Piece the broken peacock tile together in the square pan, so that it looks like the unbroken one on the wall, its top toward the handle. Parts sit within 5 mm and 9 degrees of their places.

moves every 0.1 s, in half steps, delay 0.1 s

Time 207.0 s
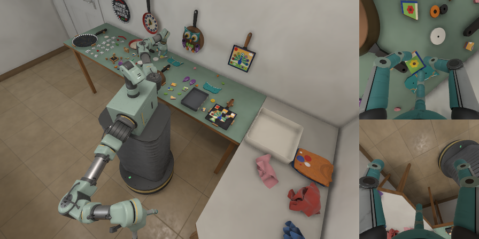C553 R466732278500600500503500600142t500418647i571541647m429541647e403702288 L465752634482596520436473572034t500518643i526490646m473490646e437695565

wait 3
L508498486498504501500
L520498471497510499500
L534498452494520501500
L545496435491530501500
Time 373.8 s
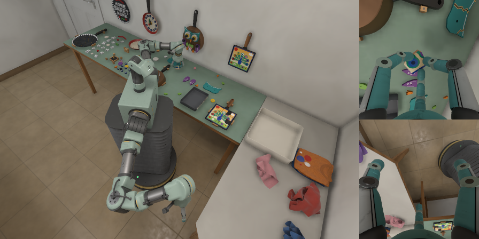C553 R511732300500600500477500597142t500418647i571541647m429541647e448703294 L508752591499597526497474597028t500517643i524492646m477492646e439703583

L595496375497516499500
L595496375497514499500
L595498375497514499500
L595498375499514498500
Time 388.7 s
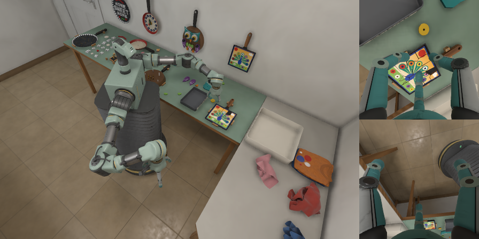C553 R482731338500600500478500597142t500418647i571541647m429541647e420703331 L582752496518596520553474581046t500531646i527485646m473484646e524696534

hold
hold
hold
L493492511
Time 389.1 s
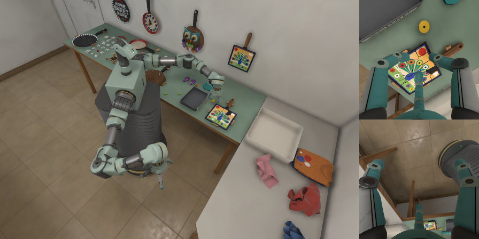C553 R483733336500600501478499597142t500418647i571541647m429541647e419703331 L583752494517596521553473581046t500531646i527485646m473484646e524696534

hold
hold
hold
hold
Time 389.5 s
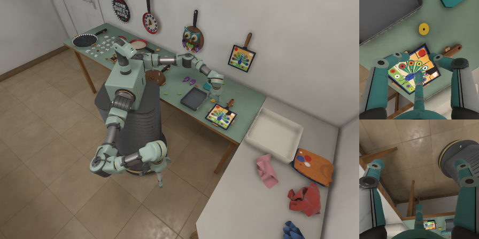C553 R483732337500600500477500597142t500418647i571541647m429541647e419703331 L583752495517596520553474581046t500531646i527485646m473484646e523695535

hold
hold
L487496517t500497500i497501500m503502500
L479498531500498500500t500497499i496502499m504503499
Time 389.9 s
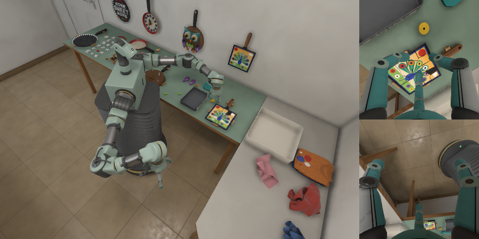C553 R483732337500600500478500597142t500418647i571541647m429541647e419703331 L583752495517596520553473581046t500531646i527485646m473484646e523695534

L467498553500496500500t500498500i498501500m502502500
L457498568500492500500t500497499i497502499m503502499
L444496590498490501500t500494498i492505497m508504497
L435496605498490501500t500499500i499501500m502501500
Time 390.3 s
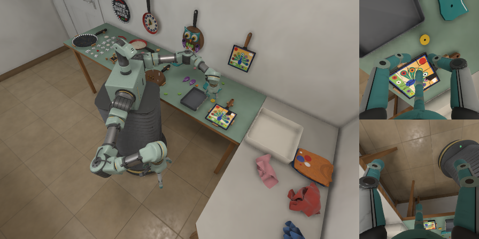C553 R483732337500600500478500597142t500418647i571541647m429541647e419703331 L577752504517596521550473582038t500527646i523487646m476487646e522695545

L425496620499490503500t500502501i503499501m498499501
L419498626499490503500
L417498630501488502500t500502501i503498501
L416500632501488502500
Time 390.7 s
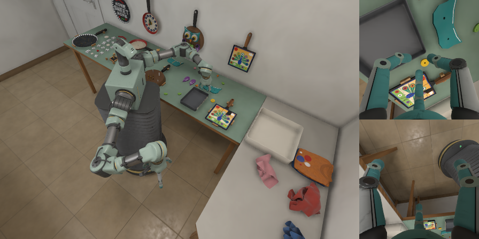C553 R483732337500600500478500597142t500418647i571541647m429541647e419703331 L563752525515597521545474585038t500527646i524487646m477487646e516695568

L416498632501488502500
L416498632499488503500
L416498632499490503500
L416498632499490503500
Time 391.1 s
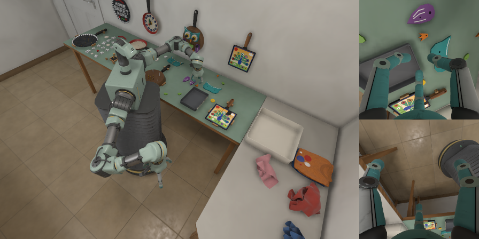C553 R483732337500600500478500597142t500418647i571541647m429541647e419703331 L548752549513597522539474589039t500528647i524486646m476486646e501695590

L418498631501490502500
L417498630501488502500
L417498630501488502500
L417498630501488502500
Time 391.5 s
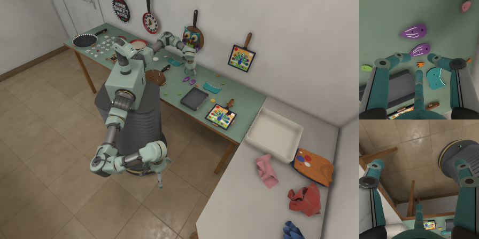C553 R483732337500600500478500597142t500418647i571541647m429541647e419703331 L533752573511597523533475591039t500528647i524486646m476486646e481696608

L418500631501490502500
L418500631501490502500
L417498630501490502500
L417498630503488501500
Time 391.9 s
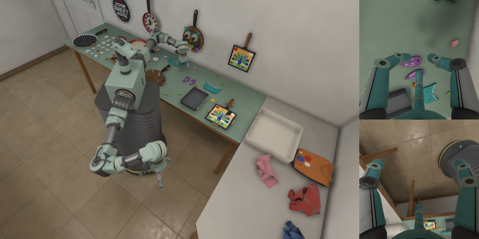C553 R483732337500600500478500597142t500418647i571541647m429541647e419703331 L517752599508597524527475593039t500528647i524486646m476486646e451701620

L417498630503488501500
L415498631503488501500
L417498630501488502500e393522501
L416498628501488502500e405518497
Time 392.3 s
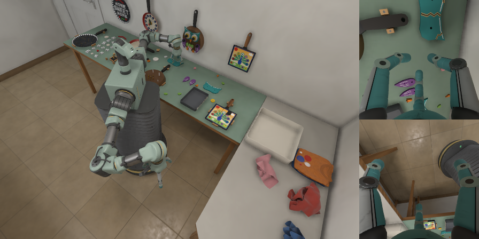C553 R483732337500600500478500597142t500418647i571541647m429541647e419703331 L503752620507597525520474594039t500528647i524486646m476486646e435704622

L416498628502490499500e416516492
L416498628503490501500e427512491
L415498626503490501500e438496491
L415498626503488501500e448486492
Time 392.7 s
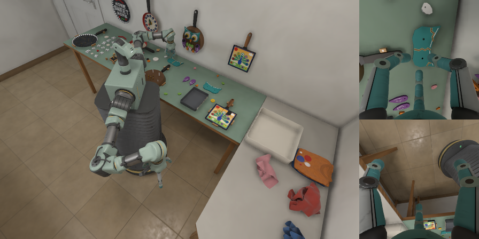C553 R483732337500600500478500597142t500418647i571541647m429541647e419703331 L488752643505597526514474595039t500528647i524486646m476486646e418707621

L415496626503488501500e454488490
L414498624502490499500e471496494
L413496623502492499500e478500495
L412498621e489500497
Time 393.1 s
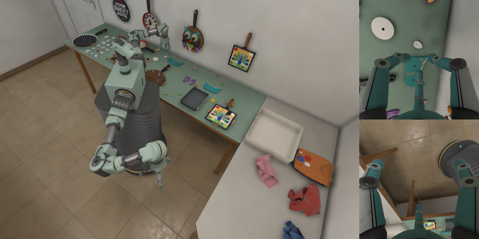C553 R483732337500600500478500597142t500418647i571541647m429541647e419703331 L473752666503596526508474596039t500528647i524486646m476486646e410705620

L409498620503496501500
L412502617
L415520603
L423542586
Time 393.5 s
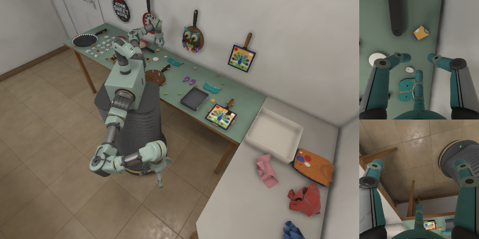C553 R483732337500600500478500597142t500418647i571541647m429541647e419703331 L457753688502596527506473596039t500528647i524486646m476486646e409705620

L444562562
L470572544
L499566538
L519552540
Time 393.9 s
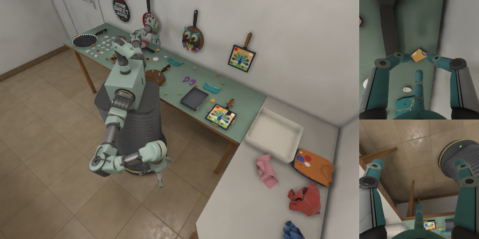C553 R483732337500600500478500597142t500418647i571541647m429541647e419703331 L448764699502596527506473596039t500528647i524486646m476487646e414708620

L520528533
hold
hold
hold
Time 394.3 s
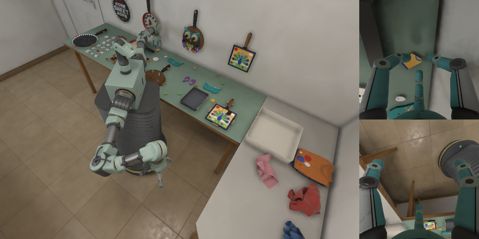C553 R483732337500600500477500597142t500418647i571541647m429541647e419703331 L451770704502596527506473596039t500528647i524486646m476487646e426709622

hold
hold
hold
L501498497
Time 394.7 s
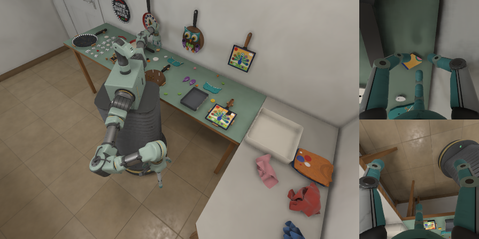C553 R483732337500600500478500597142t500418647i571541647m429541647e419703331 L451770704502596527506473596039t500528647i524486646m476487646e426709622

L501498495
hold
hold
hold
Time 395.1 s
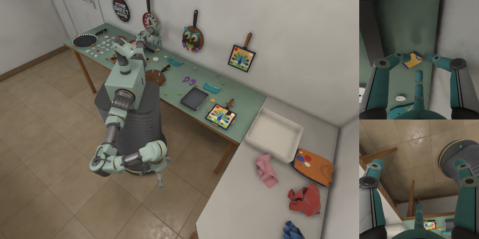C553 R483732337500600500478500597142t500418647i571541647m429541647e419703331 L451770703502596527506472596039t500528647i524486646m476487646e425709622

hold
L501506497
L501516495500502500500e496516498
L503524493
L503528493
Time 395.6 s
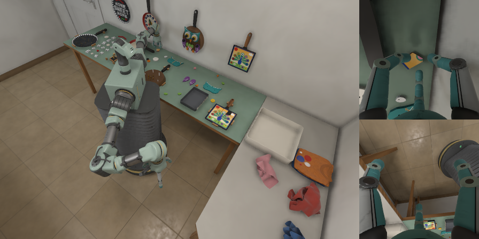C553 R483732337500600500478500597142t500418647i571541647m429541647e419703331 L451772703502596527506472596039t500528647i524486646m476487646e425710622

L500526496
L498522497t500496500i497502500m503501500
L499514498t500488500i490506500m510505500
L499506498t500488500
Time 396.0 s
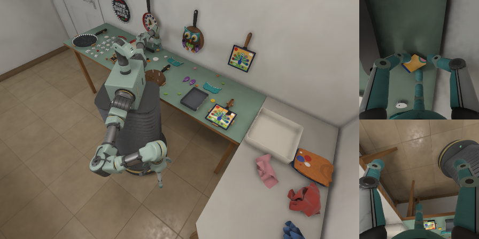C553 R483732337500600500478500597142t500418647i571541647m429541647e419703331 L452777702502596527507473596032t500523647i521488646m479488646e424714621

Lt500497500i498501500m502501500
Lt500499498i494501497m505502497
L497502502t500497497i490503495m510504495
Lt500492496i486506493m514506493
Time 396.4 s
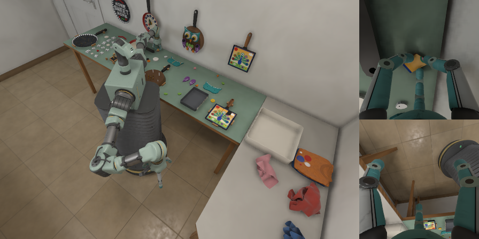C553 R483732337500600500478500597142t500418647i571541647m429541647e419703331 L452777702502596527507473596026t500518646i520491647m480490647e425714621

Lt500494497
hold
hold
L499496498
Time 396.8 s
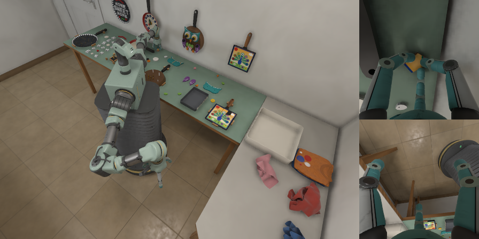C553 R483732337500600500478500597142t500418647i571541647m429541647e419703331 L452778702502596527507473596020t500511642i520494646m480493646e425714621

L499492498
L499486498
L497474499
L498464497
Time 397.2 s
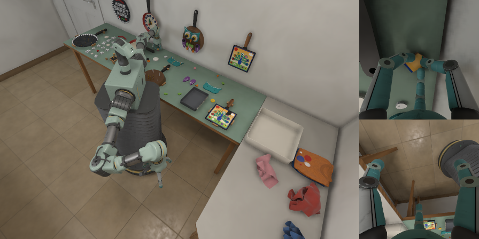C553 R483732337500600500478500597142t500418647i571541647m429541647e419703331 L452777702502596527507473596019t500511642i520494646m480493646e424713621

L489458486
L482456474
L478468476
hold
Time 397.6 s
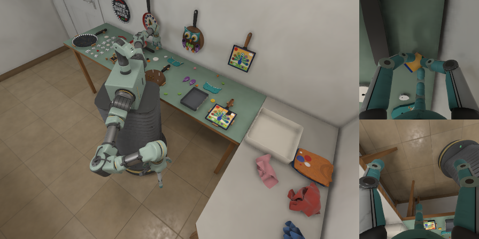C553 R483732337500600500477500597142t500418647i571541647m429541647e420703331 L449769699502596528507472596019t500511642i520494646m480493646e416710621

hold
hold
hold
hold
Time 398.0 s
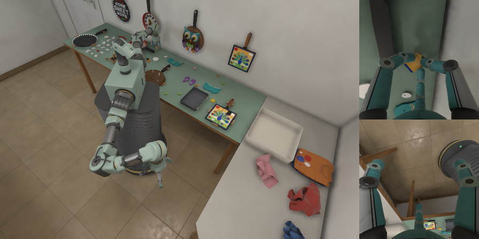C553 R483732337500600500478500597142t500418647i571541647m429541647e419703331 L449769699502596527507472596019t500511642i520494646m480493646e415710621

hold
L495496499
hold
hold
hold
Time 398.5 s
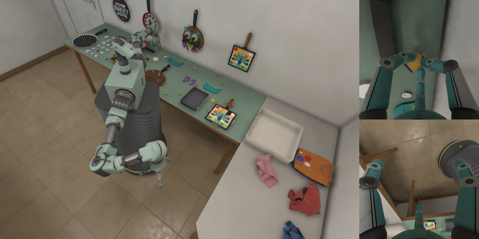C553 R483732337500600500478500597142t500418647i571541647m429541647e419703331 L449769699502596527507473596019t500511642i520494646m480493646e415710621

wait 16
L499494498
L499482498
L498468497
L498448489500502500500e487486498
L501434478500504500500
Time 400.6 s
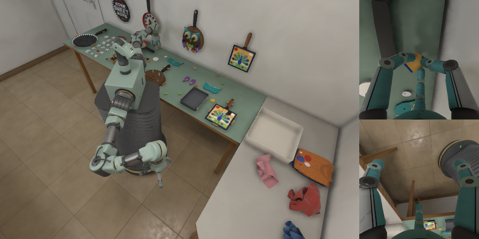C553 R483732337500600500478500597142t500418647i571541647m429541647e419703331 L449766699502596527507473596019t500511642i520494646m480493646e415709621

L510430454500506500500
L519436428500508500500
L529456398500510500500
L536474378500512500500e433502478
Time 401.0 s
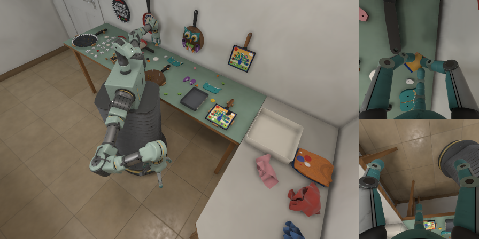C553 R483732337500600500478500597142t500418647i571541647m429541647e419703331 L451755692503596527510472596019t500511642i520494646m480493646e408705619

L539490367497512499500e444506480
L541496363497512499500e454508481
L538500370497512499500e468508486
L535500376497514499500e480508491
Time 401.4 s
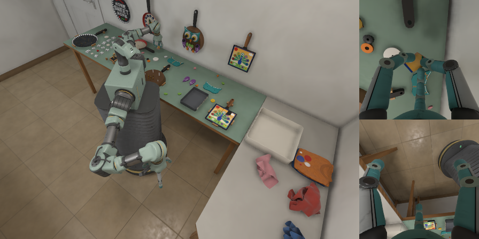C553 R483732337500600500478500597142t500418647i571541647m429541647e420703331 L458752669505596528517472595019t500511642i520494646m480493646e397706615

L531500393497512499500
L526500407497510499500
L522498428499508498500
L516500446
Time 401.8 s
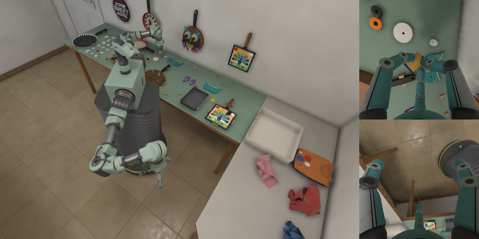C553 R483732337500600500478500597142t500418647i571541647m429541647e419703331 L464752649507596527524472593019t500511642i520494646m480493646e394706614

L508500467
hold
hold
hold
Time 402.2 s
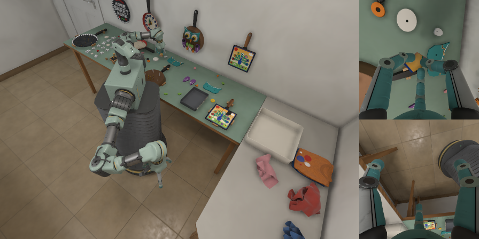C553 R483732337500600500478500597142t500418647i571541647m429541647e419703331 L467752641508596526526472593019t500511642i520494646m480493646e394706614

hold
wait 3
B501500498
B505499489
B512497475
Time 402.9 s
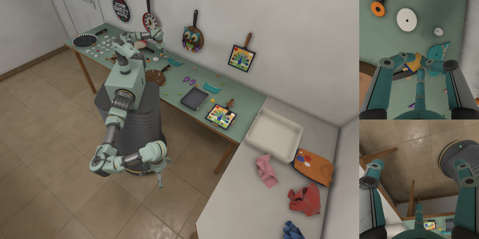C553 R482732337500600500478500598142t500418647i571541647m429541647e419703331 L467752641508596526526473593019t500511642i520494646m480493646e396706614

B520495460
B526494447
B531493437
B535491429
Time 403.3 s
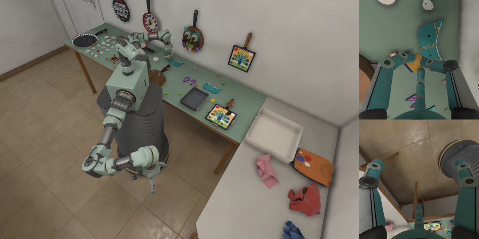C553 R474732329500600500488500599142t500418647i571541647m429541647e411703330 L490752633511596525535473589019t500511642i520494646m480493646e415706613

B537490425
B537490424
B535491427
L496496500 B532492433
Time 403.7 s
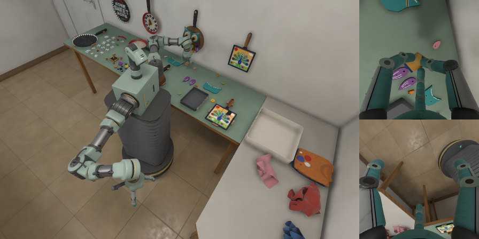C553 R454732312500600500512500599142t500418647i571541647m429541647e390703329 L542752604516596522556473578019t500511642i520494646m480493646e469706601

L495496503500500500500 B528493442
B523494453
B517496467
L497498502 B509498482
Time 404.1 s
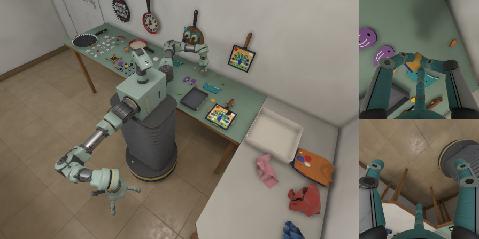C553 R438732304500600500527500596142t500418647i571541647m429541647e379703331 L571752579519596520568473568019t500511642i520494646m480493646e495706589

hold
hold
hold
hold
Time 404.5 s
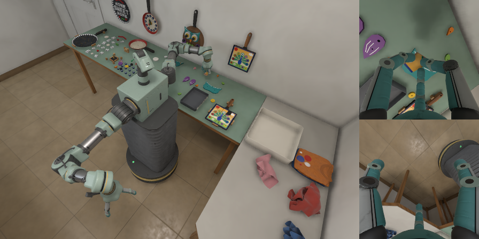C553 R435732304500600500529500596142t500418647i571541647m429541647e378703331 L574752576520596519569473567019t500511642i520494646m480493646e497706588

hold
hold
hold
hold
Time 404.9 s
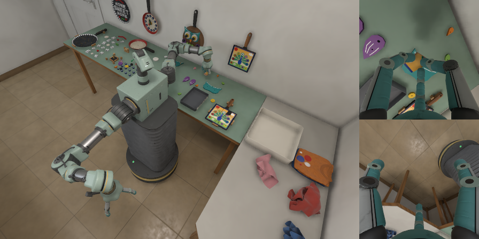C553 R435732304500600500529500596142t500418647i571541647m429541647e378703331 L574752575520596519569473567019t500511642i520494646m480493646e497706588

hold
hold
hold
hold
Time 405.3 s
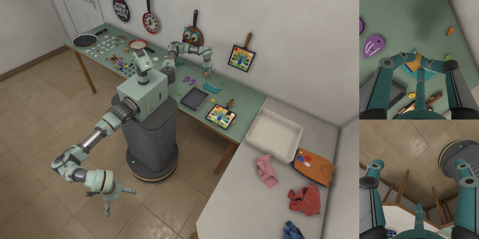C553 R435732304500600500529500596142t500418647i571541647m429541647e378703331 L574752576520596519569473567019t500511642i520494646m480493646e497706588

hold
L504500488501508502500
L511502472500516504500
L521504450502534511500
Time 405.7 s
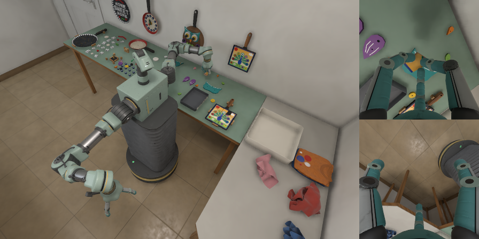C553 R435732304500600500529500596142t500418647i571541647m429541647e378703331 L574752574520596519571473565019t500511642i520494646m480493646e498706588

L528506434502550515500
L537506419502566520500
L541508410501576521500e586486480
L543508404499582522500e591488473
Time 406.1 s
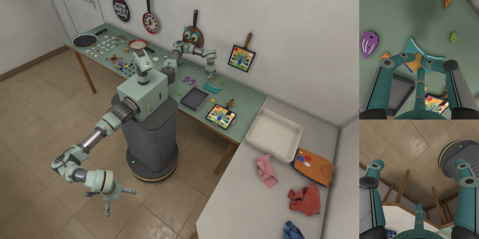C553 R435732304500600500529500596142t500418647i571541647m429541647e378703331 L580754562515598515590480539019t500511642i520494646m480493646e507703587

L542510402498584520500e592496470
L542508402497584518500
L542508402496584516500
L542508402494584513500
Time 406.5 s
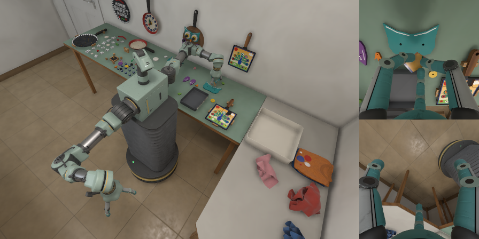C553 R435732304500600500529500596142t500418647i571541647m429541647e378703331 L589756542507600506598494481019t500511642i520494646m480493646e528701580

L542510402492584514500
L542510402491584512500
L542508402490586511500
L543510404488586507500
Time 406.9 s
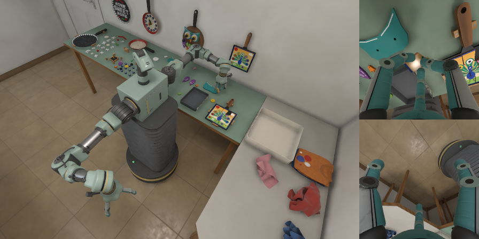C553 R435732304500600500529500596142t500418647i571541647m429541647e378703331 L596758526501600500580499439019t500511642i520494646m480493646e540701573

L543508404485586507500
L544508403484584505500
L543508401484584505500
L542510402482584501500
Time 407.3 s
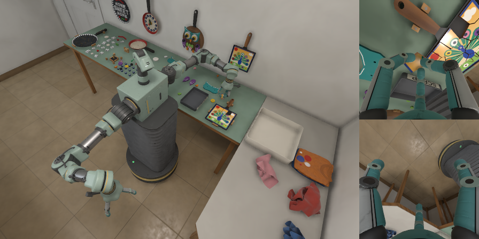C553 R435732304500600500529500596142t500418647i571541647m429541647e378703331 L604760508494600493538495407019t500511642i520494646m480493646e554703562

L542512402481584500500e564506420
L541516405480584498500e556504419
L540520408479584496500
L533532424479576496500
